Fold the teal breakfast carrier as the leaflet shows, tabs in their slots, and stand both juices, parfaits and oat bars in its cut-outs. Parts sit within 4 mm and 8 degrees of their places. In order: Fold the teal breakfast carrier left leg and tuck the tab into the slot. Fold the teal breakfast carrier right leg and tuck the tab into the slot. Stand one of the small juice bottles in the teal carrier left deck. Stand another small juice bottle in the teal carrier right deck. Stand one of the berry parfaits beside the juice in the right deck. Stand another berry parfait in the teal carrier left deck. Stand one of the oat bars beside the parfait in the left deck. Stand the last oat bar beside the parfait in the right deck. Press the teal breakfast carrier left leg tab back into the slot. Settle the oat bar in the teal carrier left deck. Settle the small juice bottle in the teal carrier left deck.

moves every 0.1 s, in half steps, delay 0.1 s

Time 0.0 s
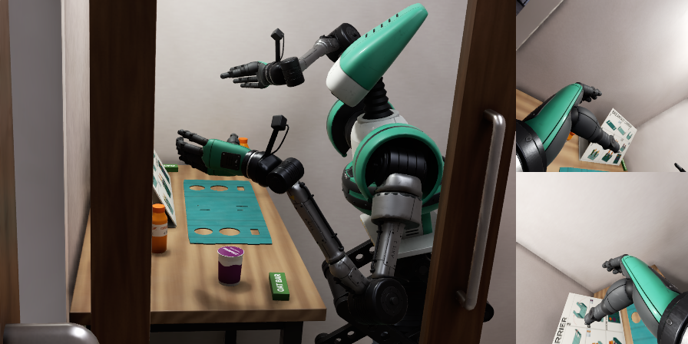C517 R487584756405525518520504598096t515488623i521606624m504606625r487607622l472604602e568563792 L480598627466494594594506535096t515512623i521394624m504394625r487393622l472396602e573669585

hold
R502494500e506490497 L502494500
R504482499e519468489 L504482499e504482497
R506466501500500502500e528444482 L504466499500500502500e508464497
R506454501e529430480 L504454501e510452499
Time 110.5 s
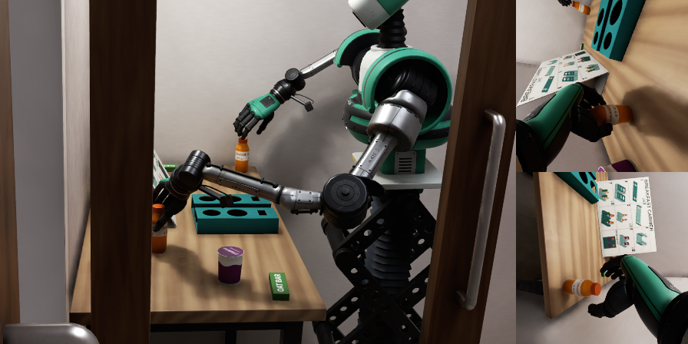C517 R504640817462587531436499423069t515505624i521589625m504589626r487590622l472591609e605551817 L454658650447584504492500400037t515478624i521426625m504426626r488432622l472430609e554621600

Lm501510497r500502500
hold
L502496502
L515480506
L532458512500502500500
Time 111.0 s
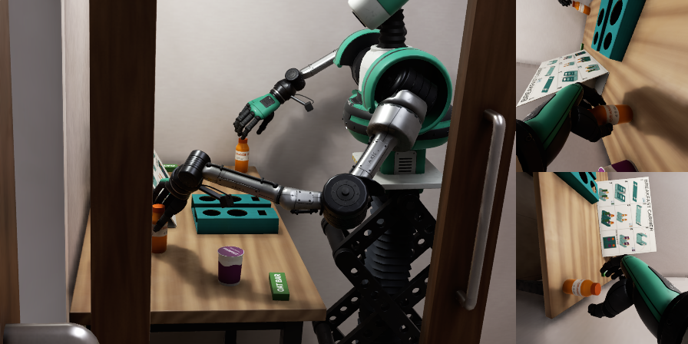C517 R504641817462587531436499423069t515505624i521589625m504589626r487590622l472591609e605551817 L454658650447584504492500400037t516479624i521427625m504427626r488433622l472432609e554621600

L548440525500506500500
L559432542500510500500
L561440560500516498500
L559452574500520498500
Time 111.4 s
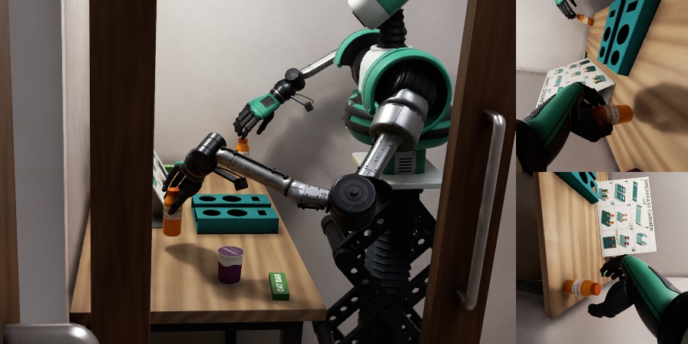C517 R504640817462587531436499423069t515505624i521589625m504589626r487590622l472591609e605551817 L463647656447584506488500401037t516479624i521427625m504427626r488434622l472432609e558620595

L555468585500520500500
L551482592500522500500
L546496594500524498500
L539508591500526498500
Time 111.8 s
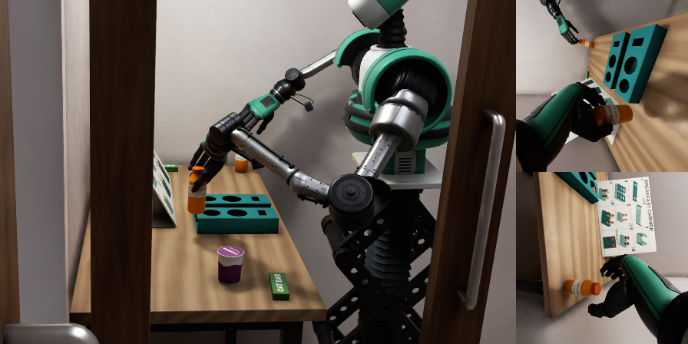C517 R504641817462587531436499423069t515505624i521589625m504589626r487590622l472591609e605551817 L476639673448584514473500404037t516479624i521427625m504427626r488434622l472432609e556621597

L529520575502522500500
L518528552502516500500t500478494
L510518525
L503504506
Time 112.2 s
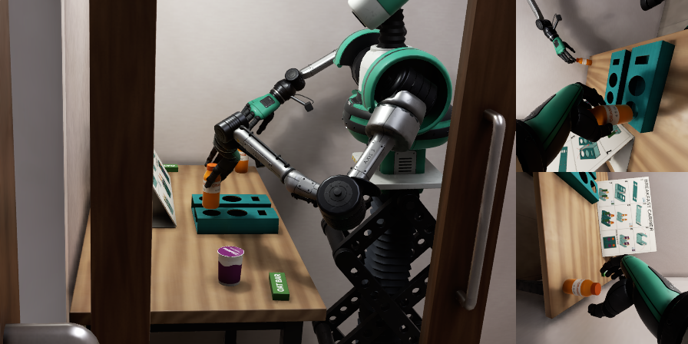C517 R504641817462587531436499423069t515505624i521589625m504589626r487590622l472591609e605551817 L483643690452585522459500409037t516479624i521427625m504427626r488434622l472432609e552624605

L502500500500502500500
hold
hold
hold
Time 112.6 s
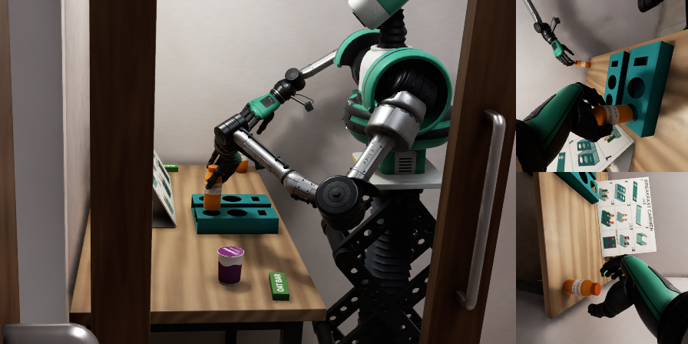C517 R504640817462587531436499423069t515505624i521589625m504589626r487590622l472591609e605551817 L483644691452585523457500410037t515479624i521427625m504427626r488434622l472432609e552624605

L500502498
L501506496502500498500
L503508495
L501506496
L500506498
